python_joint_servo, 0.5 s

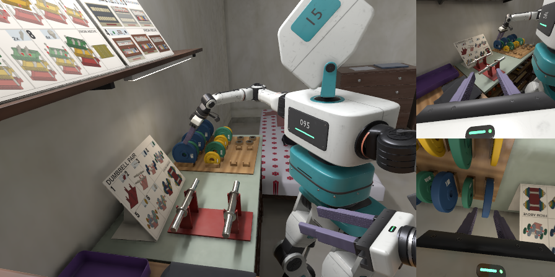R joints 95 96 -92 109 66 -69 48, 458 -580 174, 48 -29 -83, 52 85 0, 48. L joints 79 116 -86 123 -15 60 -88, 325 285 285, 36 -88 -30, -93 -38 0, 64. Torso joints 353. Base. Camera 638 640 695, -22 -89 -40, -96 28 -10
right.servo_j([1.649, 1.672, -1.604, 1.894, 1.148, -1.200, 0.844])
right.gripper.move(0.048)
left.servo_j([1.386, 2.027, -1.499, 2.145, -0.269, 1.051, -1.534])
left.gripper.move(0.064)
torso.move(0.353)
base.move(0.000, 0.000, 0.000)

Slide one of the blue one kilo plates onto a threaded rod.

right.servo_j([1.611, 1.636, -1.637, 1.841, 1.119, -1.125, 0.863])
